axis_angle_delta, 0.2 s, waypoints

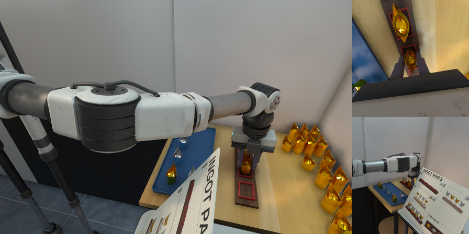R 862 171 793, 0 1 -100, 100 -3 0, 31. Base. Camera 754 -297 1233, -20 83 -53, 98 22 -2

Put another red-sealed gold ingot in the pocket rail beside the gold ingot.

position: 0.0 0.0 -0.7; rotation: 0.39 -0.92 -0.11 0.1; gripper: 3.1
base: 0.0 0.0 0.0
